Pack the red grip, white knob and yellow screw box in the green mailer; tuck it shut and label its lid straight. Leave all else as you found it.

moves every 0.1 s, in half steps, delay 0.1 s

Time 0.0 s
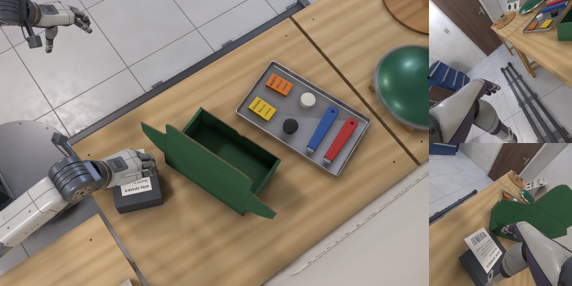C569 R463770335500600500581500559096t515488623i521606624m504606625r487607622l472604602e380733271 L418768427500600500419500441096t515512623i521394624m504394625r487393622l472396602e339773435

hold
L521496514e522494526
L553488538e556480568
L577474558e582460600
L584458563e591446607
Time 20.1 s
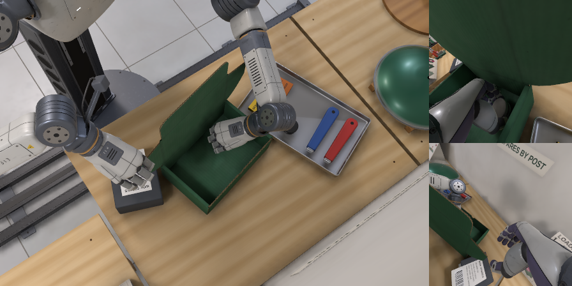C569 R472736332509598515587500450044t515518624i521577625m504576625r488577622l472579609e373718310 L525800375497598521597498525032t515479624i521431625m504433625r487437621l472416609e527738442

L500482500t500505500i500495500m500495500r500494500l500495500
L502454494t500517500i500482500m500482500r500481501l500487496
L502426486500498500500m500480499l500491497
L507408465498492499500t500509500i500488500m500486499r500486500l500497499e519460484
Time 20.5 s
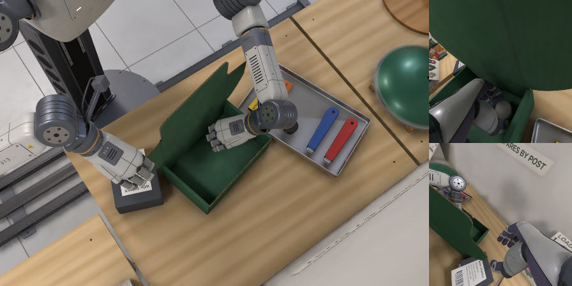C569 R472736332509598515587500450044t515518624i521577625m504576625r488577622l472579609e373718310 L525794374497598521597498525055t515490624i521419625m504420626r487424622l472406607e528737443

L512412447498484499500m500495500r500491499l501504502e513454466
L527432429499474498500r500494499l501506502
L540456428497468497500
L557474465497464497500
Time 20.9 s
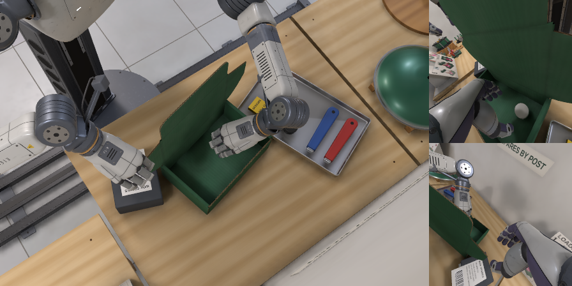C569 R472736332509599515587500450044t515518624i521577625m504576625r488577622l472579609e373718310 L529779364495598519593497537068t515495624i521412625m503411625r487412622l473409608e530729437

L567482514495464497500l500501501
L572484565495468497500l500502501
L565484590496474499500l500501500
L557488604496478499500l500499500e540518620
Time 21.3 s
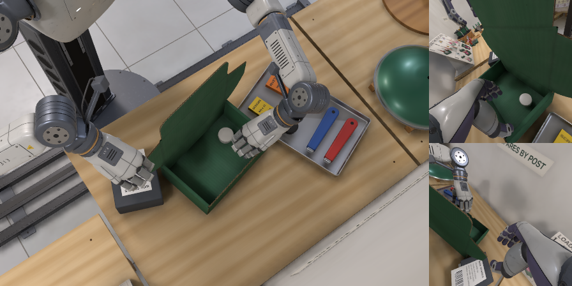C569 R472736332509598515587500450044t515518624i521577625m504576625r488577622l472579609e373718310 L541775367494599515582497557068t515495624i521412625m503411625r487411621l473411609e534727442

L549492604498480499500e530512620
L544500605498480499500l500499500
L537514603498476501500
L521548584496472501500
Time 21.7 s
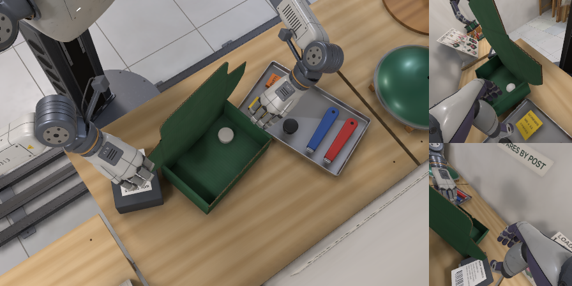C569 R472736332509598515587500450044t515518624i521577625m504576625r488577622l472579609e372718310 L551774387492599512573498568068t515495624i521412625m503411625r487411621l473409609e540730465

L503576557496470501500
L493590527498476499500
L490580506498486499500
L493552496
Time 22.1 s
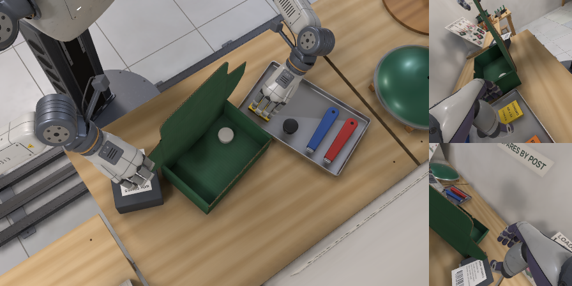C569 R472736332509598515587500450044t515518624i521577625m504576625r488577622l472579609e373718310 L552788397490599508560500580068t515495624i521412625m503411625r487411621l473409609e537737482

L497522497
L501502498
L500500500500500500500
L500500500
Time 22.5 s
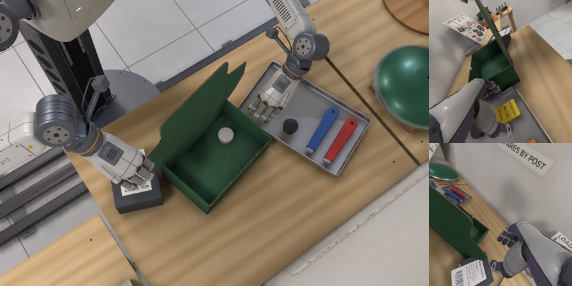C569 R472736332509598515587500450044t515518624i521577625m504576625r488577622l472579609e373718310 L551792397490599507559500581068t515495624i521412625m503411625r487411621l473409609e535740482

L500508500t500494500i500506500m501505500r500505500l500505500
L500522500
L500534500t500494500i500505500m500505500r500505500l500505500
L500536500t500495500i500505500m500505500r500505500l500505500
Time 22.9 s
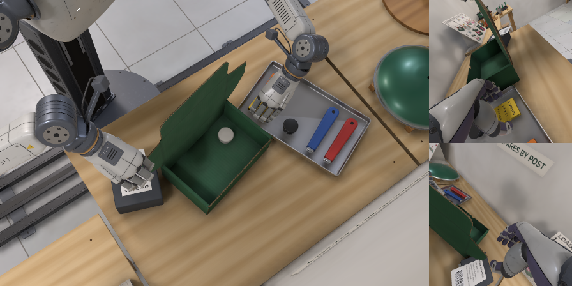C569 R472736332509598515587500450044t515518624i521577625m504576625r488577622l472579609e373718310 L551795397490599507559500581059t515490624i521417625m504416625r487416621l473415609e535741482

L500532500t500496500i500505500m500505500r500505500l500506500
L502526501t500496500i500505500m500505500r500505500l500505500
L500516500t500496500i500505500m500505500r500505500l500505500
L500508500t499496500i500505500m500505500r500505500l500505500
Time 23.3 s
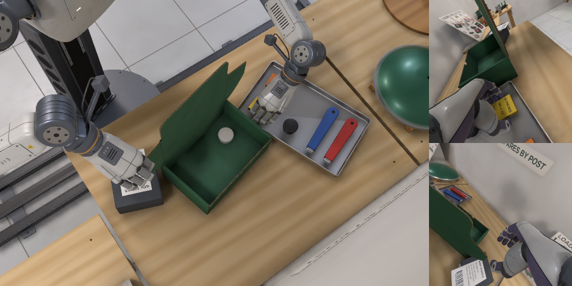C569 R472736332509598515587500450044t515518624i521577625m504576625r488577622l472579609e373718310 L551801397490599507559500581048t516485624i521423625m504422625r487422621l473421609e533743480

Lt499496500i500505500m500505500r500505500l500505500
Lt500501500i499500500m500505500r500505500l500505500
Lt500499500i500501500m500501500r500499500l500504500
Lt500494499i500502499r500501500
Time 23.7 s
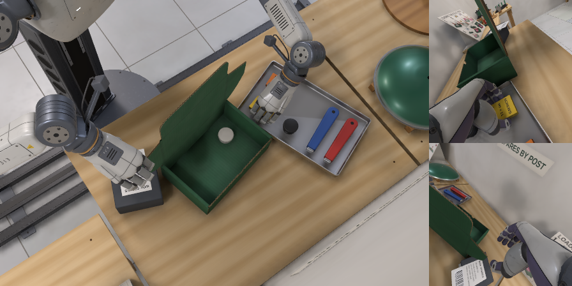C569 R472736332509598515587500450044t515518624i521577625m504576625r488577622l472579609e373718310 L551801397490599507559500581043t515485624i521426625m504427626r487427622l473428609e533743480

L502490501t500487498i500505499m500501499
L504470501t500485498i500506499m500503499
L516446509501502498500t500487498i500507499r500502500e517474513
L535432518499506498500i500508499m500505499l500501500e526464513
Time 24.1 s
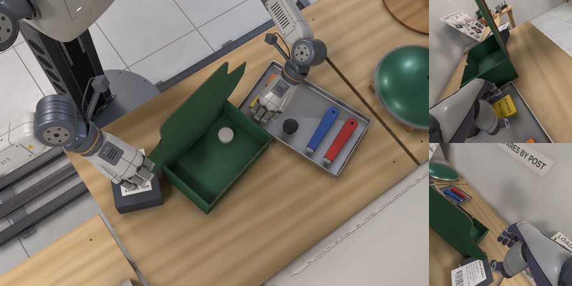C569 R472736332509598515587500450044t515518624i521577625m504576625r488577622l472579609e373718310 L552798397490599507559500581041t515481624i521426625m504426625r487426622l473429609e533742480

L528424510499514498500r500503499
L497420481499520498500
L463422451499524498500t500487498m500504499
L443430433499526498500
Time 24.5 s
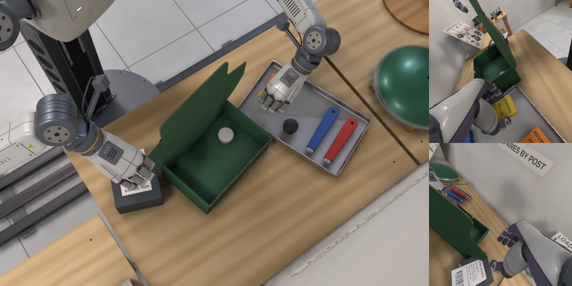C569 R472736332509599515587500450044t515518624i521577625m504576625r488577622l472579609e373718309 L554783397493600507567499575040t515482624i521427625m504427625r487427621l472430609e538736481

L436444423499526498500
L435460416499526498500
L439480411498524499500
L440498407498526499500
